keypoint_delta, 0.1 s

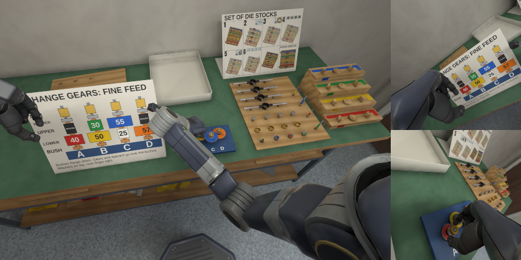R -15 622 412, 0 100 0, 71 0 71, 14, tips 14 26 124, 15 66 126, 7 45 63, -10 43 56, -22 41 51. L -345 336 241, 0 100 0, 25 0 -97, 14, tips 15 -27 124, 15 -67 126, 7 -44 74, -10 -40 66, -21 -39 59. Base. Head -14 54. Camera 683, 0 81 58, 100 0 0

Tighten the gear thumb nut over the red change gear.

R501500500501500498498500501t500500500i500502500m500498508r500498505l500498505 L500500500499500504501500496t500500500i500501500m500501500r500500500l500500499 B500500500
